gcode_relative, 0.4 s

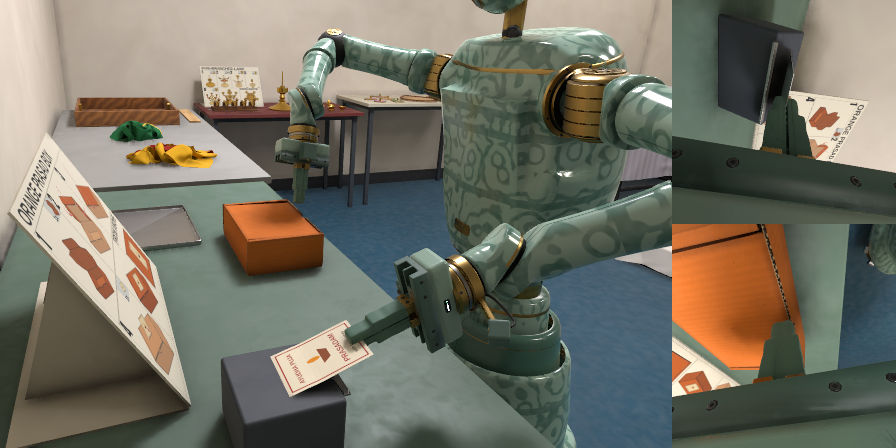R 483 -140 100, 15 38 -91, -98 -7 -19, 0. L 553 425 108, 94 7 -34, 34 3 94, 0. Base. Camera 747 902 428, -30 -89 -34, -95 30 4

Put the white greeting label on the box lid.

T1 G91 G1 X-0.1 Y0.1 Z0.3 A0.0 B0.0 C0.0 S0.5
T2 G91 G1 X-9.1 Y-57.2 Z29.4 A0.3 B-1.7 C0.1 S0.0
